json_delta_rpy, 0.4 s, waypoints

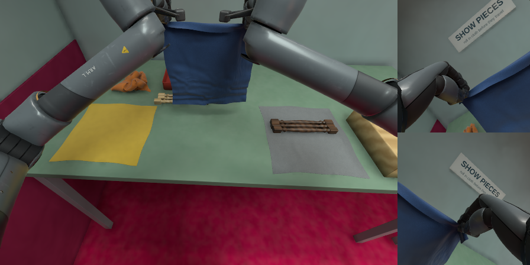R 694 -134 359, 61 -5 -79, 79 -7 61, 0, tips 16 37 124, 24 49 124, 6 49 125, -13 48 121. L 706 93 361, 61 -6 -79, -79 5 -62, 0, tips 17 -43 122, 24 -52 124, 6 -55 124, -13 -49 121. Base. Head 0 49. Camera 128 0 537, 66 0 -75, 0 -100 0

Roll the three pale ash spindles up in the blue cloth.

{"right": {"position": {"x": 24.2, "y": 0.1, "z": -14.9}, "rotation": {"roll": 0.0, "pitch": 0.1, "yaw": 0.1}, "thumb": {"thumb_x": 2.3, "thumb_y": 15.3, "thumb_z": -4.8}, "index": {"index_x": -1.0, "index_y": -7.5, "index_z": -2.9}, "middle": {"middle_x": 0.0, "middle_y": -2.9, "middle_z": -1.4}, "ring": {"ring_x": -0.5, "ring_y": -0.1, "ring_z": 0.0}}, "left": {"position": {"x": 24.6, "y": 0.0, "z": -15.3}, "thumb": {"thumb_x": 1.3, "thumb_y": -4.1, "thumb_z": -1.0}, "index": {"index_x": 0.1, "index_y": 3.5, "index_z": -1.3}, "middle": {"middle_x": 0.0, "middle_y": 1.0, "middle_z": -0.2}, "ring": {"ring_x": -0.2, "ring_y": -1.5, "ring_z": 0.0}}, "base": {"forward": 0.0, "left": 0.0, "turn_left": 0.1}, "head": {"pan": 0.1, "tilt": -0.1}}
